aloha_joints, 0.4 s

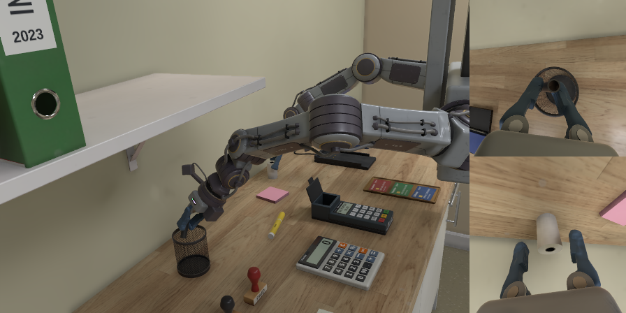R joints 106 6 17 57 6 -27 -35, 591 -174 58, 38 18 -91, -43 90 0, 60. L joints 114 40 39 74 36 7 104, 584 378 125, 63 19 -75, -24 -87 -43, 14. Torso joints 561. Base. Camera 76 1038 603, 45 -81 -36, -89 -46 -8
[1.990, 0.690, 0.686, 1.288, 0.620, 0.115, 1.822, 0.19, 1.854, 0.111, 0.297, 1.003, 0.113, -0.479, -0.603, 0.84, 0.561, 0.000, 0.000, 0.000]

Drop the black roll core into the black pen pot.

[1.939, 0.678, 0.684, 1.262, 0.581, 0.130, 1.824, 0.14, 1.765, 0.084, 0.297, 0.891, 0.103, -0.493, -0.599, 0.84, 0.561, 0.000, 0.000, 0.000]
